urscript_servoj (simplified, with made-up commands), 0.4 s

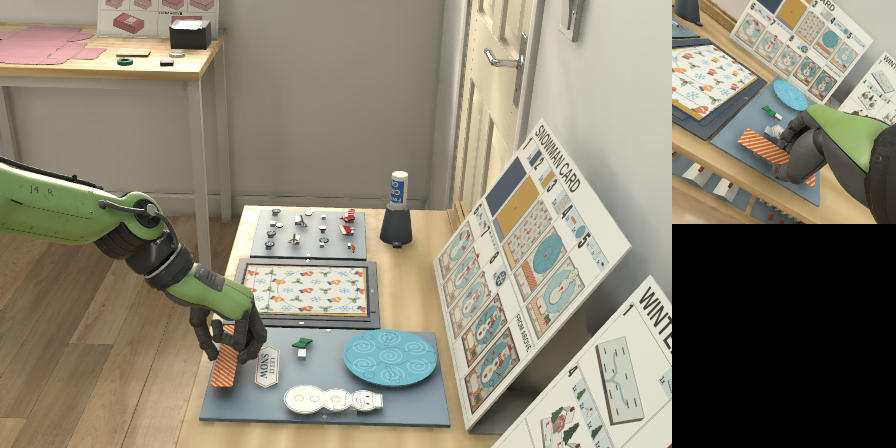R joints -27 43 87 -39 73, 310 -502 29, 3 -3 -100, 69 -72 4, 24, tips 15 26 125, 23 65 125, 7 65 125, -10 40 60. Torso joints 854. Base. Camera -202 -1189 645, 64 62 -45, 70 -71 2
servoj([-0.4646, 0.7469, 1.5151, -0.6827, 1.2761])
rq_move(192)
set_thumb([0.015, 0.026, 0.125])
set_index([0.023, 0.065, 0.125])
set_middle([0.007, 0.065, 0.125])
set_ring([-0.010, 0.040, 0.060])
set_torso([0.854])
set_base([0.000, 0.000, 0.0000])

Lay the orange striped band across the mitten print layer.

servoj([-0.4895, 0.7766, 1.5642, -0.7209, 1.3137])
rq_move(231)
set_thumb([0.015, 0.037, 0.122])
set_index([0.023, 0.060, 0.124])
set_middle([0.006, 0.060, 0.124])
set_ring([-0.010, 0.042, 0.057])
